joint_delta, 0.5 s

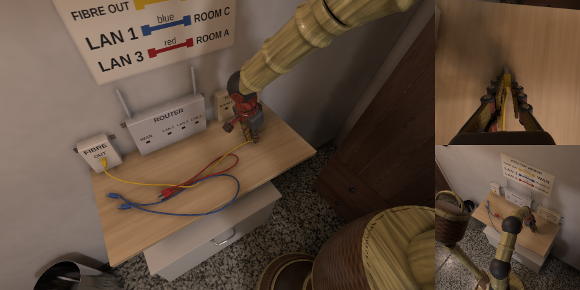R joints -35 21 38 85 -27 41 118, 542 257 25, 14 -26 -95, -88 -47 0, 13. Torso joints 332. Camera 56 468 624, 62 -9 -78, -17 -99 -1

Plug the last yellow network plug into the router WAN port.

R526467494537584440372487
